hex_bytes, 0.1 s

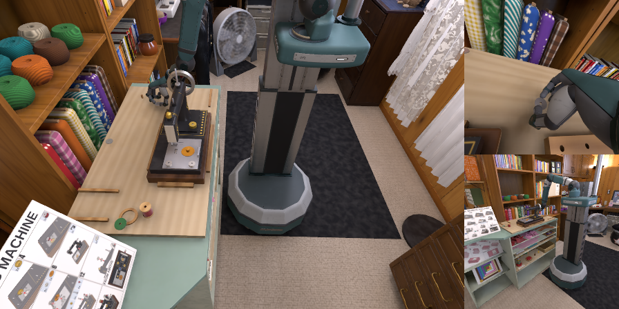R -312 702 897, -16 94 -30, -90 -1 44, 12, tips 17 25 107, 18 61 109, 6 43 67. Base. Camera 1606, 2 75 66, 100 -2 0

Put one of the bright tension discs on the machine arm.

81D7F97C9800800800E63800800800800800800800800800800800800
